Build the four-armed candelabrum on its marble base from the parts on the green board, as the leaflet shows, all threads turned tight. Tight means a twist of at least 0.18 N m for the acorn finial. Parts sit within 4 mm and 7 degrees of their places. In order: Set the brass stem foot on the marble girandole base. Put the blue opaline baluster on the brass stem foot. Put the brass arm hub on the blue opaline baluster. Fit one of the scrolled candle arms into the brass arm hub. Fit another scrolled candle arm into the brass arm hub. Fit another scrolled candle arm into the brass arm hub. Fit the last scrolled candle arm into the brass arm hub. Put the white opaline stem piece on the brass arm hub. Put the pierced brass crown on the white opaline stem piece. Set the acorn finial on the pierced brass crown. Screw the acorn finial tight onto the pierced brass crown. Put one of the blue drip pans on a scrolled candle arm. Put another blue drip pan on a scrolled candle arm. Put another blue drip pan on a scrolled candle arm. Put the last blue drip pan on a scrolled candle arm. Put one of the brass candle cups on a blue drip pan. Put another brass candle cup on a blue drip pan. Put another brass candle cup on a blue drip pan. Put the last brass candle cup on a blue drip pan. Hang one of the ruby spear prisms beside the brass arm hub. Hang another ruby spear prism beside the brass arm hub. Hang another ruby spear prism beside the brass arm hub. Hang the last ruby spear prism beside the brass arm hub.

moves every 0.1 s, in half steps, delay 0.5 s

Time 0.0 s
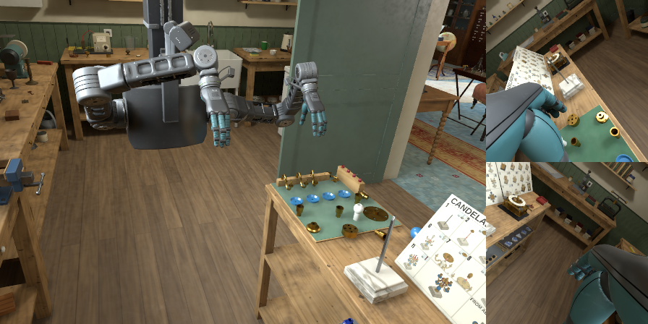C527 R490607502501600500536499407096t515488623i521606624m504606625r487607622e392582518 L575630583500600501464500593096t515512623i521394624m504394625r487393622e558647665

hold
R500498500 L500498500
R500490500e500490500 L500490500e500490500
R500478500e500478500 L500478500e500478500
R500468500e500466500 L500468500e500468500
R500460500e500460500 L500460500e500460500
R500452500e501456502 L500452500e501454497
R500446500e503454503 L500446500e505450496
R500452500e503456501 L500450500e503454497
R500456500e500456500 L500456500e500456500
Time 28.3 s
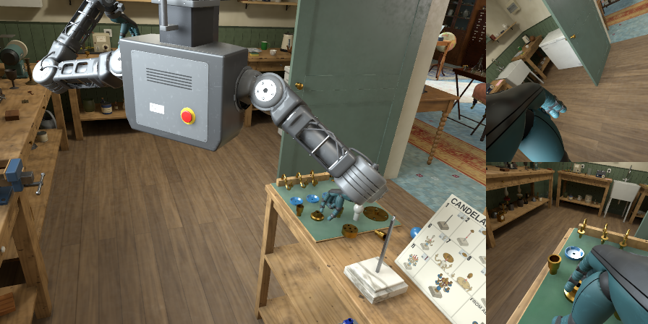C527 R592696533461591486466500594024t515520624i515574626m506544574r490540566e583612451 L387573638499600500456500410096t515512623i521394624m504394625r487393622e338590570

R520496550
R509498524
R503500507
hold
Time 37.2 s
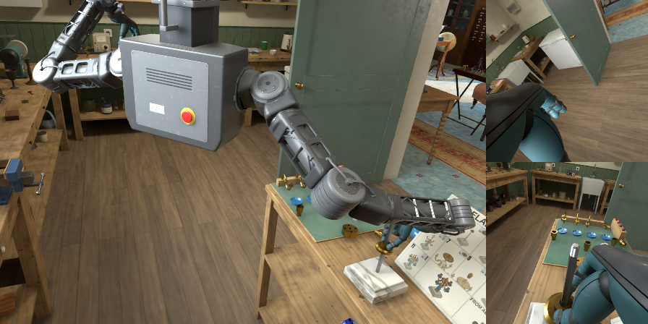C527 R621675466458590494487500599010t515528624i515562625m506544563r490542556e564611431 L387573638499600500456500410096t515512623i521394624m504394625r487393622e338590570

R503528501
R500522500
R500518500
R500512500
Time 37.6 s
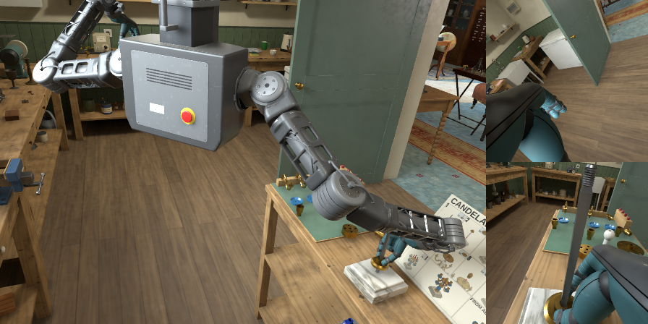C527 R621690466458590494487500599010t515528624i515562625m506544563r490542556e566616436 L387573638499600500456500410096t515512623i521394624m504394625r487393622e338590570

hold
hold
R500500500
hold
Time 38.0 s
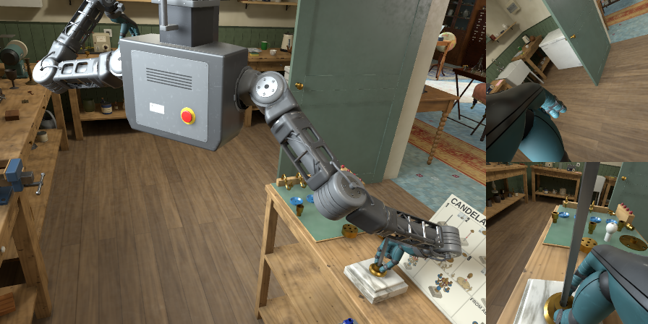C527 R621696466458590494487500599010t515528624i515562625m506544563r490542556e568618440 L387573638499600500456500410096t515512623i521394624m504394625r487393622e338590570

Rt501521493i503482494m500501499r500501500
hold
R500500500
hold
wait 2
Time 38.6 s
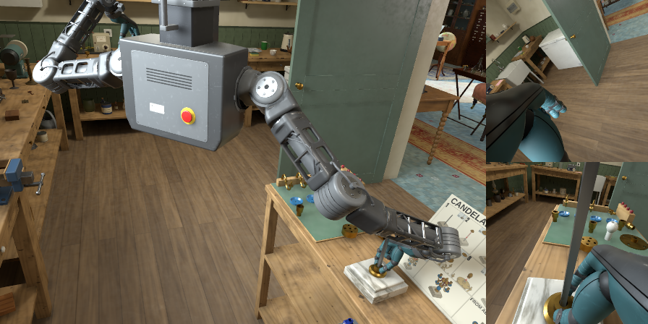C527 R621697466458591494487500599010t516529624i515562625m506545563r490543556e568618440 L387573638499600500456500410096t515512623i521394624m504394625r487393622e338590569

Rt500519494
Rt500509498i501491498
Rt500499500i500501500
Rt500498500i500502500
Rt500496500i500504500
Rt500491500i500511500m500499503r500499503
Ri500509500m500499504r500499505
Rt500496500m500500506r500499505
Rm500500506r500499505
Rt500501500m500500506r500499505
Rm500499505r500499504
